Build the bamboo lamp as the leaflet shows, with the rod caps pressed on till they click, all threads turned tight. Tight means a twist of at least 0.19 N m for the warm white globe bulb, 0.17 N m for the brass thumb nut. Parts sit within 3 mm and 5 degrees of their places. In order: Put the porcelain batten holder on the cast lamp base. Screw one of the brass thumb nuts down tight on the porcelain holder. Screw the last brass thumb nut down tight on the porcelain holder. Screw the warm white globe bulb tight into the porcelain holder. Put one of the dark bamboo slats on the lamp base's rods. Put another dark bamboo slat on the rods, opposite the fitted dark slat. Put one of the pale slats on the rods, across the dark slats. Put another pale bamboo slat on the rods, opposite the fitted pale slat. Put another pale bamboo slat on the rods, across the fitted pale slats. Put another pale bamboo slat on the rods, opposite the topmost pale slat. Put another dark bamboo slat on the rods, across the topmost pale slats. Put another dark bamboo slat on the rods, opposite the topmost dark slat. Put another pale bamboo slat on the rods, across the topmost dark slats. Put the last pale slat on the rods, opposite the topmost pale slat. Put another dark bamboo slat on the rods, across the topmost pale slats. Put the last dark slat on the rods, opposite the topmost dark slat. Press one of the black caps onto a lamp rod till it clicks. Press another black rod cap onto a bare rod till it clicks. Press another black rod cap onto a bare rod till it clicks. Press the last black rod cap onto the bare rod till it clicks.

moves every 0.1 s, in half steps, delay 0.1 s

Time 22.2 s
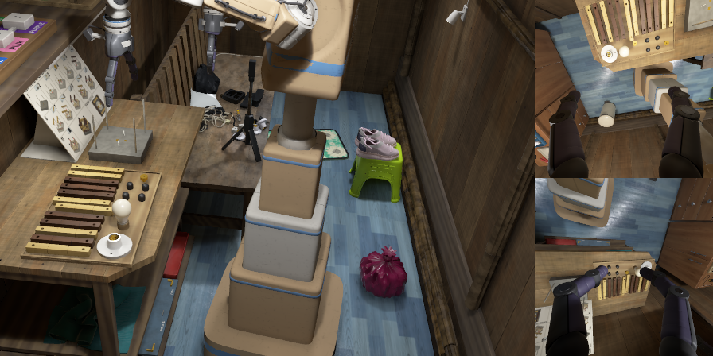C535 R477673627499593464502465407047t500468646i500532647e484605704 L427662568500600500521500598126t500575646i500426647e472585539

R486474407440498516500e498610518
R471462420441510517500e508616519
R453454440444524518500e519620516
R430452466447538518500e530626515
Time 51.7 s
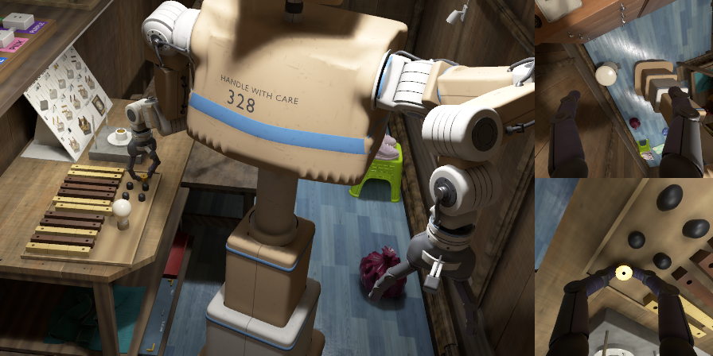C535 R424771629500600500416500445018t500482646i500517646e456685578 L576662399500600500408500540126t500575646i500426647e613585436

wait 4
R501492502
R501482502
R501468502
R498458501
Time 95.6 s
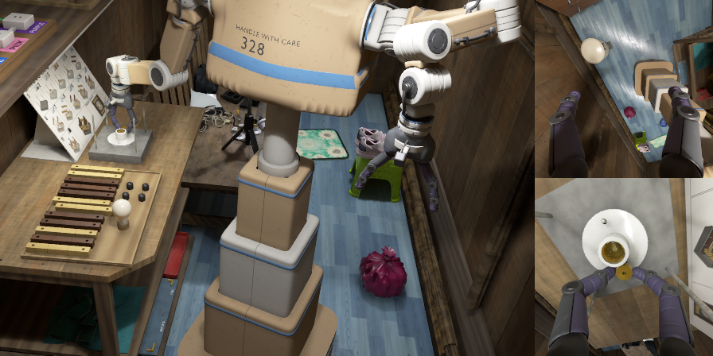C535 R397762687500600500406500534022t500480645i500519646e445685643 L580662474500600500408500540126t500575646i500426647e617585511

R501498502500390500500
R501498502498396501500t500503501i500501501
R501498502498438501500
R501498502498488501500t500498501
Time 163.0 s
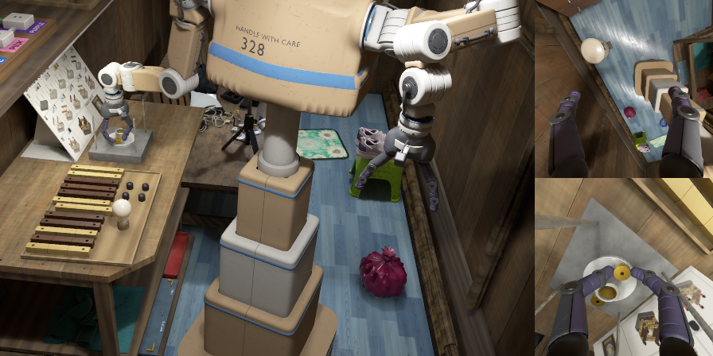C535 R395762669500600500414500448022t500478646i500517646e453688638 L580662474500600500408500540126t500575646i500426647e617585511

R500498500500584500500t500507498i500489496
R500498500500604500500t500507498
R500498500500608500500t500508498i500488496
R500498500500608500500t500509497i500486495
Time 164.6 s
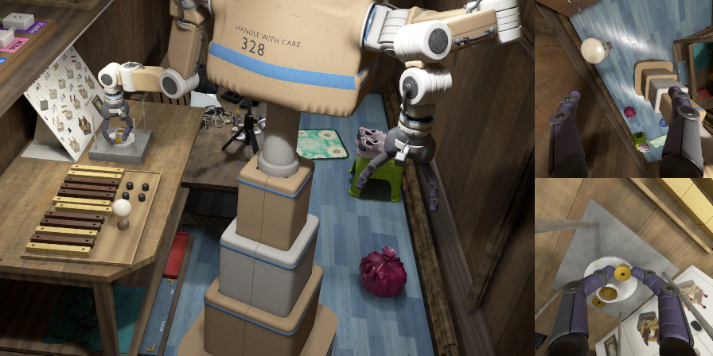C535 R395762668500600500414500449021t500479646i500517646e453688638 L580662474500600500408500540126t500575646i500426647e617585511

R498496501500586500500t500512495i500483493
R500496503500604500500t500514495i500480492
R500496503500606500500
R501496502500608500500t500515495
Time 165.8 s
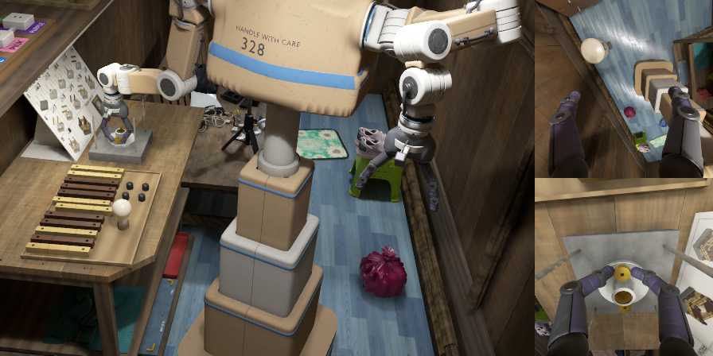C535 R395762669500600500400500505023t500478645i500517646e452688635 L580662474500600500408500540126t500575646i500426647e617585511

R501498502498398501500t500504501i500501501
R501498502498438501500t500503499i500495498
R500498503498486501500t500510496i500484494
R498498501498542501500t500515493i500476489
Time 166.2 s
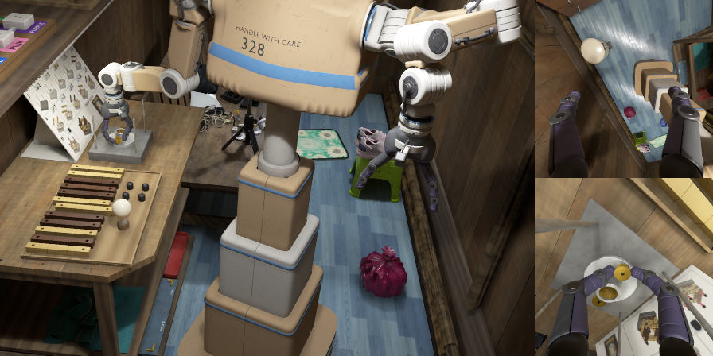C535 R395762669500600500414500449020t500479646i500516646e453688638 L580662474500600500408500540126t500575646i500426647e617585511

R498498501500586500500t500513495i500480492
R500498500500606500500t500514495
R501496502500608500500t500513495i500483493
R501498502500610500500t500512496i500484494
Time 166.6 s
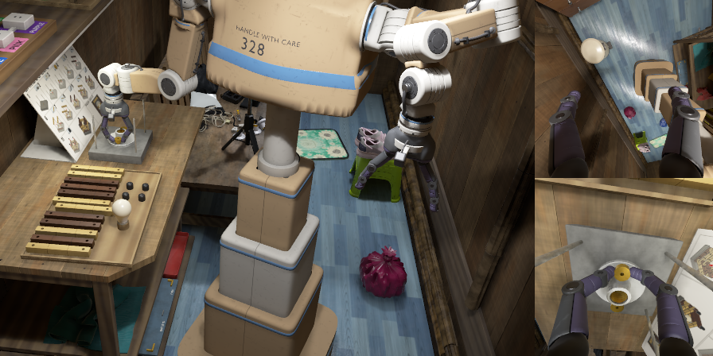C535 R395762669499600500400499506017t500480645i500514645e452688636 L580662474500600500408500540126t500575646i500426647e617585511

R502498499499602498500t500508497i500488495
R502498499499566498500t500503499i500496498
R502498499500522500500t500499500i500501500
R502498499500462500500t500497500i500502500
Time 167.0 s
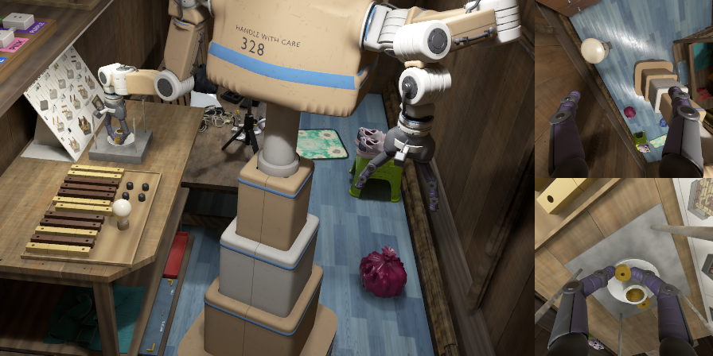C535 R395762669500600499420500560019t500480645i500516646e450688633 L580662474500600500408500540126t500575646i500426647e617585511

R502498499500416500500i500501500
R501498502500396500500
R502498503500390500500t500502500
R502498503500390500500t500502500i500501500
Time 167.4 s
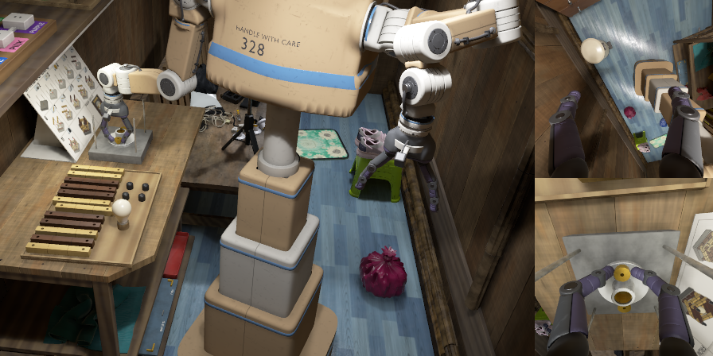C535 R395762669500600500400500504024t500477645i500518646e452688635 L580662474500600500408500540126t500575646i500426647e617585511

R501498502498398501500t500499501
R501498502498438501500t500503499i500493498
R500498500498486501500t500510496i500483494
R500498503500542500500t500515494i500477490
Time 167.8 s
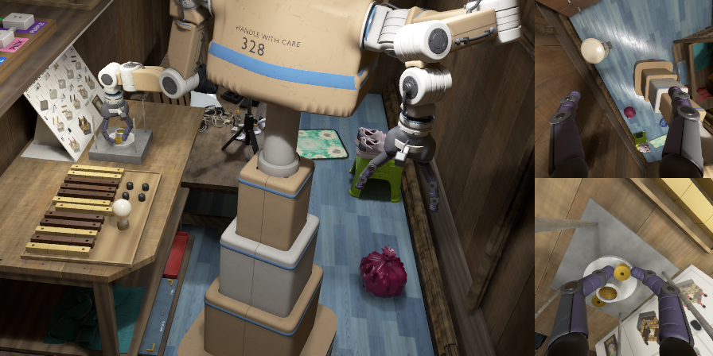C535 R395762669500600500414500449021t500479645i500516645e453688638 L580662474500600500408500540126t500575646i500426647e617585511

R500498503500584500500t500515495
R501498502500606500500t500516494i500477490
R501498502500608500500t500517494i500476489
R502498499500608500500t500516494i500477490
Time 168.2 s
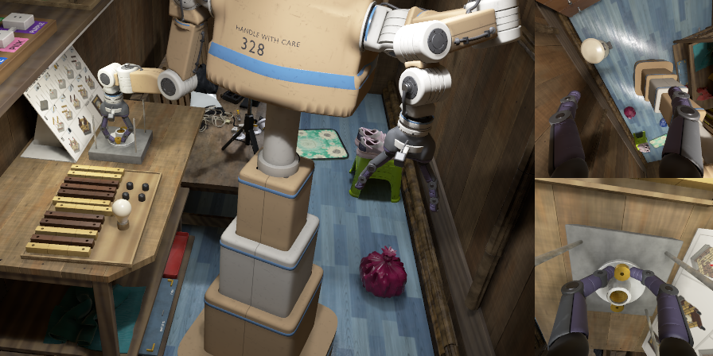C535 R395762669500600500400500505018t500480645i500515645e452688636 L580662474500600500408500540126t500575646i500426647e617585511

R502498499500604500500t500512496i500483493
R502498499500566500500t500504499i500494498
R502498499499522498500t500498500i500501500
R502498499500462500500t500498500i500501500
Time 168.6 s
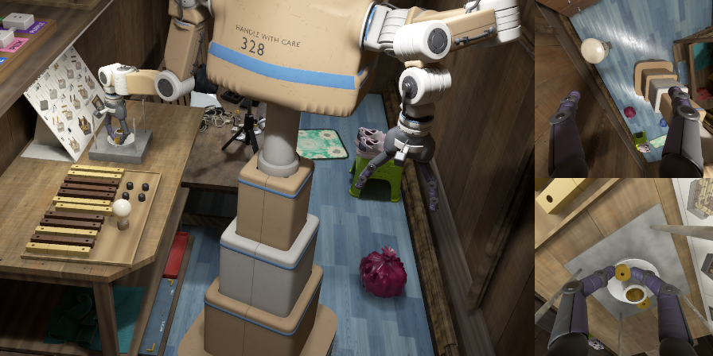C535 R395762669499600500420500560019t500480645i500516646e450688633 L580662474500600500408500540126t500575646i500426647e617585511

R502498499500416500500
R501498502500394500500
R502498503500388500500
R502498503500390500500
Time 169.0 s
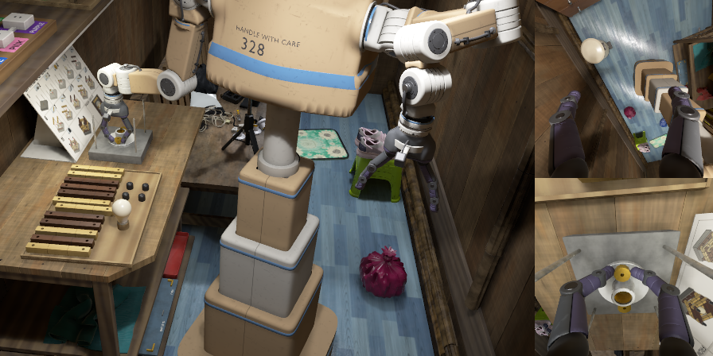C535 R395762669500600500400500504023t500478645i500517646e452688635 L580662474500600500408500540126t500575646i500426647e617585511

R501498502500398500500t500503501i500501501
R501498502498438501500t500499500
R500498503498488501500t500506498i500489497
R498498501498544501500t500513495i500479491
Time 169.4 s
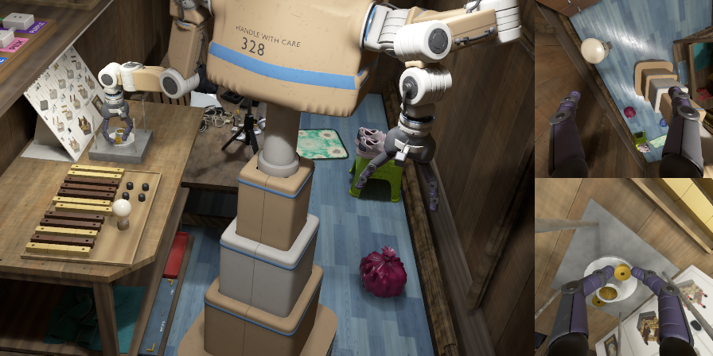C535 R395762669500600500414500449023t500478646i500518647e453688638 L580662474500600500408500540126t500575646i500426647e617585511

R498498501500584500500t500517493i500476488
R501498502500604500500t500515494i500480490
R501498502500610500500t500515495i500481492
R502496499500608500500
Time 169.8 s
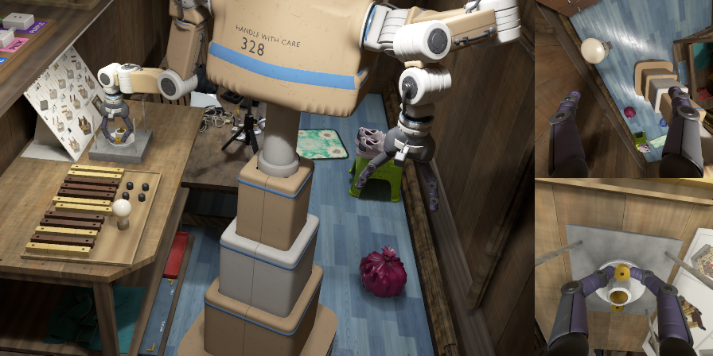C535 R395762669500600500401500515018t500480645i500515645e452688635 L580662474500600500408500540126t500575646i500426647e617585511

R502496499500604500500t500511497i500485495
R502498499500566500500t500503499i500494498
R502498499500520500500t500498499i500500499
R500498500500462500500t500497499i500501499
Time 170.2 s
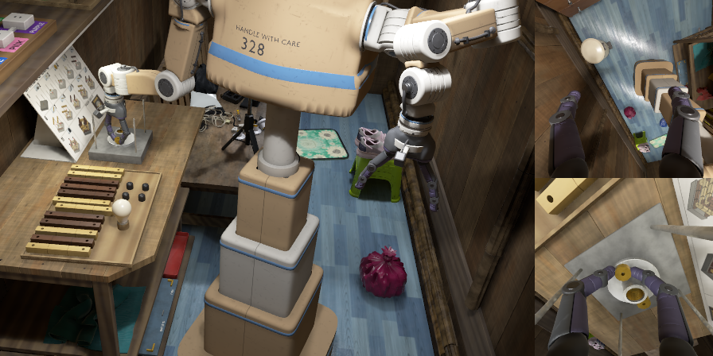C535 R395762669499600500420500560021t500479645i500517646e450688633 L580662474500600500408500540126t500575646i500426647e617585511

R500498500500416500500t500498500i500500499
R503498500500394500500
R504498502500388500500t500502500
R502498503500390500500t500503500
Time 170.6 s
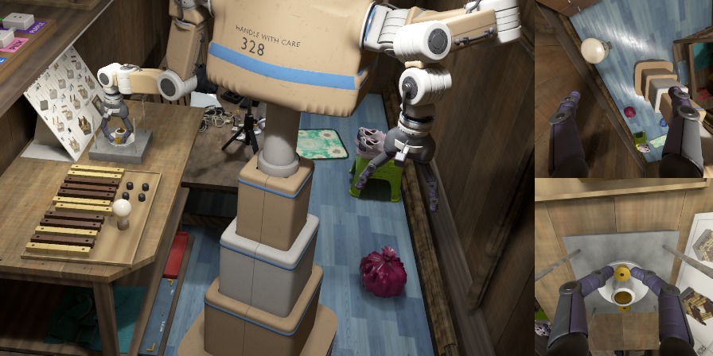C535 R395762668500600500400500504023t500477645i500517646e452688635 L580662474500600500408500540126t500575646i500426647e617585511

R501498502500398500500
R500498503498436501500
R498498501498474501500t500502500
hold
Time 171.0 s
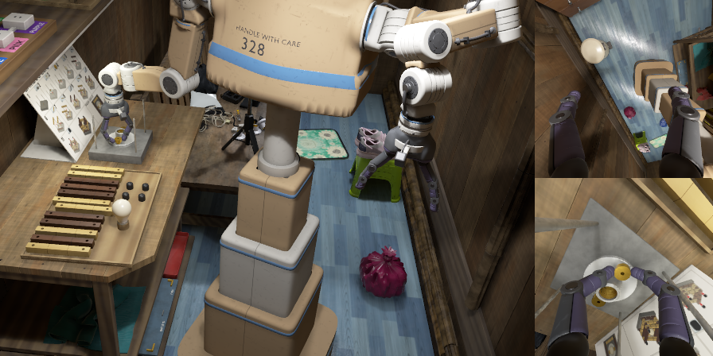C535 R395762669500600500415500447022t500479645i500517646e453688638 L580662474500600500408500540126t500575646i500426647e617585511

Rt500503499
Rt500500501i500501501
R500500503500504500500t500509497i500489496
R500500503500512500500t500518493i500475489
R501498502500546500500t500525488i500467482
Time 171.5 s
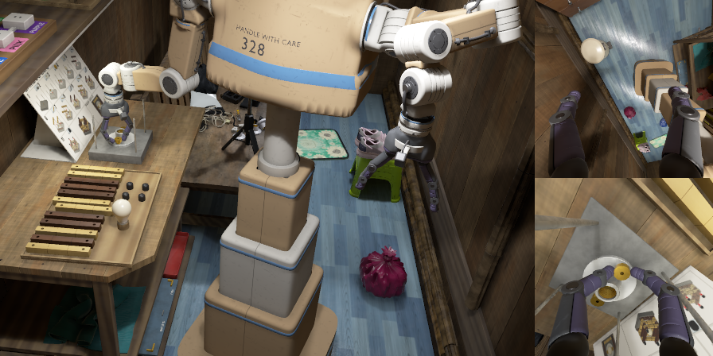C535 R395762669500600500415500448020t500479646i500516645e453688638 L580662474500600500408500540126t500575646i500426647e617585511

R500498500500584500500
R500498500500604500500t500519492i500475488
R500498500500606500500
R500498500500608500500t500522491i500471485
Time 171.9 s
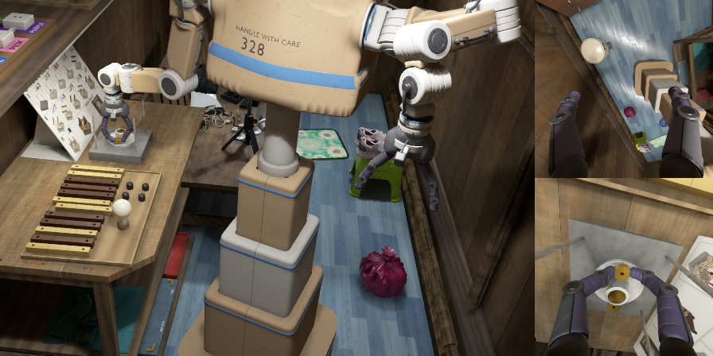C535 R395762669500600500400500497017t500481645i500514645e452688636 L580662474500600500408500540126t500575646i500426647e617585511

R502498499499602498500t500517493i500476489
R502498499499568498500t500506498i500491497
R500498497500522500500t500498500i500501500
R500498497500462500500t500497500i500502500
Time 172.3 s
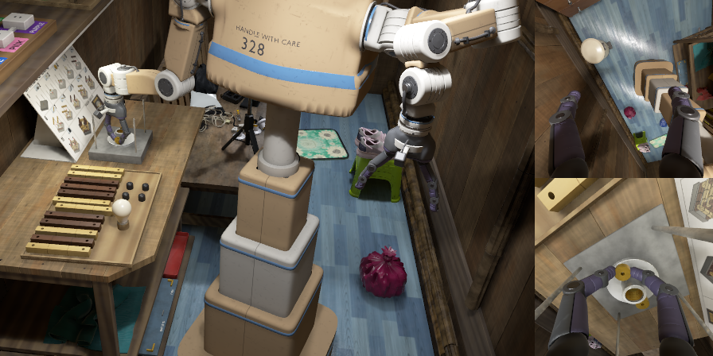C535 R395762669500600500419500559018t500481645i500515645e450688634 L580662474500600500408500540126t500575646i500426647e617585511

R502498499500414500500
R503498500500392500500
R502498503500390500500
R502498503498388501500
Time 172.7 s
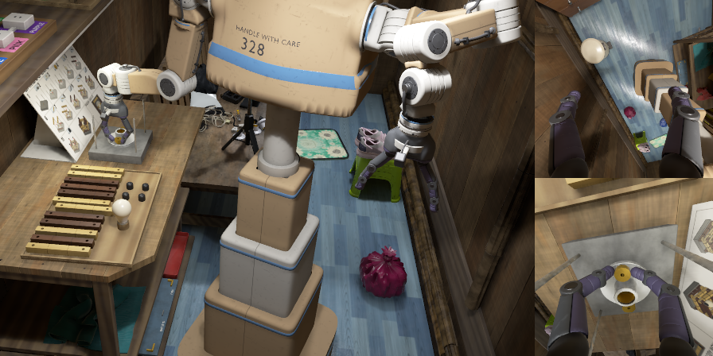C535 R395762668500600500400500505023t500478645i500517646e452688636 L580662474500600500408500540126t500575646i500426647e617585511

R502498503498396501500t500503501i500499501
R501498502498438501500
R498500501500486500500t500502499i500495498
R498500501500542500500t500511495i500482492
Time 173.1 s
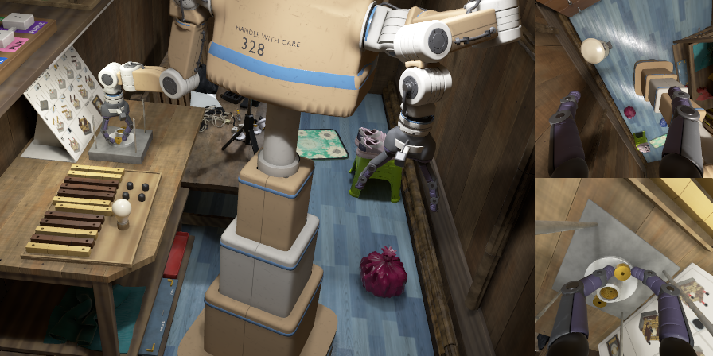C535 R395762669500600500414500449022t500479646i500518647e453688638 L580662474500600500408500540126t500575646i500426647e617585511

R498498501500586500500t500520491i500473486
R500498503498606501500t500522491i500471485
R500498503500608500500t500523490i500469483
R501496502500610500500t500524489i500468482
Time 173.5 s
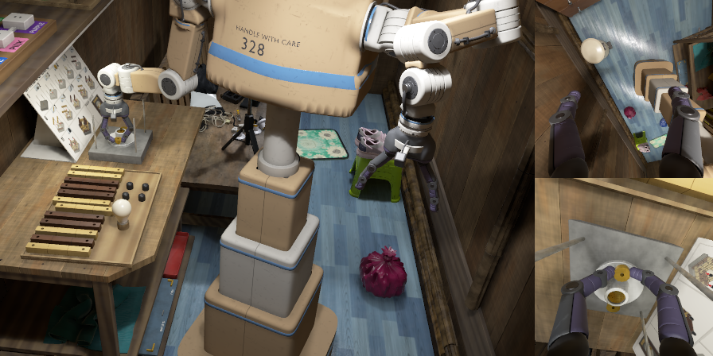C535 R395762668500600500400500496018t500480645i500514645e452688636 L580662474500600500408500540126t500575646i500426647e617585511

R501496502500600500500t500518493i500475488
R502498503500566500500t500505498i500491497
R503498500502522499500t500498500i500501500
R503496500502462499500t500497500i500501500
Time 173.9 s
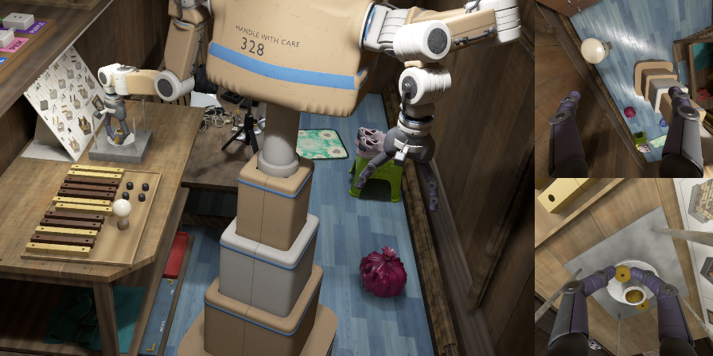C535 R395762669499600499419500559018t500481645i500515645e450688633 L580662474500600500408500540126t500575646i500426647e617585511

R503498500500414500500
R502498503500392500500
R501498502500388500500
R501498502498388501500t500502500i500499499
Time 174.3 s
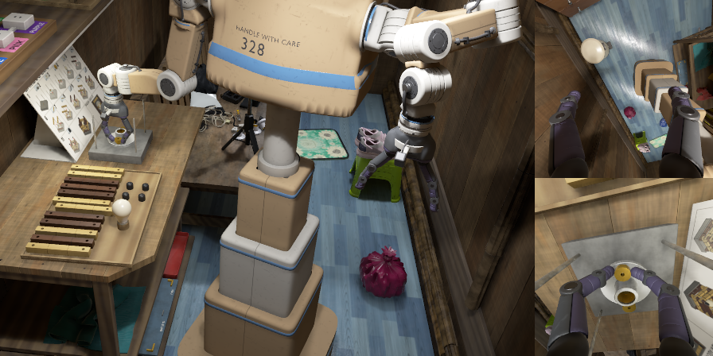C535 R395762669500600500401500515022t500478645i500517646e452688635 L580662474500600500408500540126t500575646i500426647e617585511

R501498502498396501500t500498501i500501501
R500498503498434501500t500508498i500488496
R501498502498488501500t500518493i500474488
R501498502500544500500t500524489i500467481
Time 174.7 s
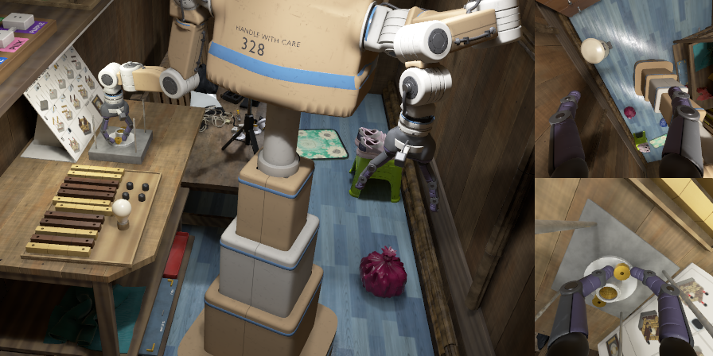C535 R395762669500600500414500448019t500479645i500515645e453688638 L580662474500600500408500540126t500575646i500426647e617585511

R501498502499586498500i500468482
R500498500499606498500t500523490i500467482
R500498500500610500500
R502498499500610500500
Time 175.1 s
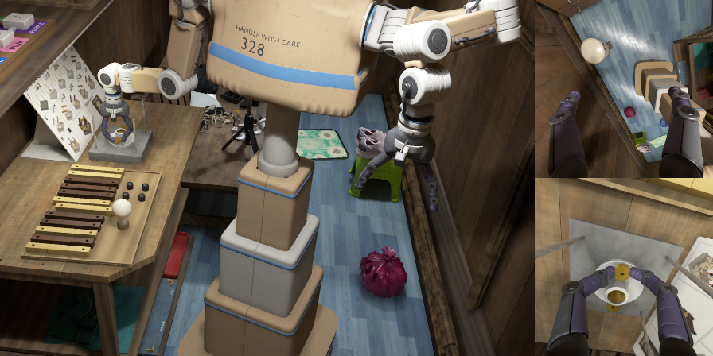C535 R395762669500600499400500496016t500481645i500514645e452688636 L580662474500600500408500540126t500575646i500426647e617585511

R502498499500602500500t500517493i500475488
R502498499500568500500t500506498i500491497
R500498497500522500500t500498500i500501500
R500498497500462500500t500498500i500501500
